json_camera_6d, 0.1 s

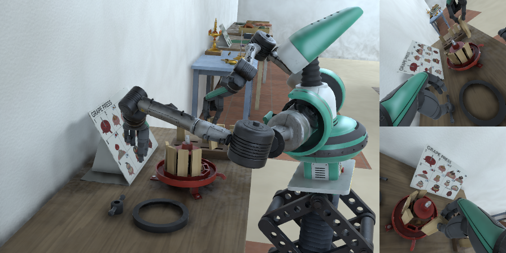R 84 -22 1485, -3 95 33, -81 -22 55, 7, tips 16 41 124, 21 64 127, 3 63 127, -10 40 66, -21 39 60. L -144 85 1254, -4 95 32, 3 32 -95, 28, tips 15 -26 124, 23 -68 125, 6 -69 125, -10 -40 67, -22 -39 60. Base. Camera 697, 4 -95 -32
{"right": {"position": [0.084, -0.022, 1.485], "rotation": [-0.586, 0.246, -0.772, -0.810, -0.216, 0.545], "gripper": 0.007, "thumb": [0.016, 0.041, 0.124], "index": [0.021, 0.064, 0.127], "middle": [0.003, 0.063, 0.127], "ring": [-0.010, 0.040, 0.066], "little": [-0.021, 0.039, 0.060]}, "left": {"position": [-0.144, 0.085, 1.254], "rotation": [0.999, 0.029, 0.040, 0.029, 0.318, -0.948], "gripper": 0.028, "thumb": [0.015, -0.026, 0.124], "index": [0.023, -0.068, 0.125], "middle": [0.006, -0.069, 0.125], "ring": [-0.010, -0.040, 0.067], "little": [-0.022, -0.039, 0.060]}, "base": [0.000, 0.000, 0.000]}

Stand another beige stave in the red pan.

{"right": {"position": [0.078, 0.012, 1.468], "rotation": [-0.501, 0.261, -0.826, -0.865, -0.184, 0.466], "gripper": 0.000, "thumb": [0.015, 0.052, 0.120], "index": [0.021, 0.060, 0.125], "middle": [0.004, 0.058, 0.124], "ring": [-0.010, 0.041, 0.066], "little": [-0.021, 0.039, 0.059]}, "left": {"position": [-0.144, 0.085, 1.254], "rotation": [0.999, 0.029, 0.040, 0.029, 0.319, -0.947], "gripper": 0.028, "thumb": [0.015, -0.026, 0.125], "index": [0.023, -0.068, 0.125], "middle": [0.006, -0.069, 0.125], "ring": [-0.010, -0.041, 0.066], "little": [-0.021, -0.039, 0.060]}, "base": [0.000, 0.000, 0.000]}
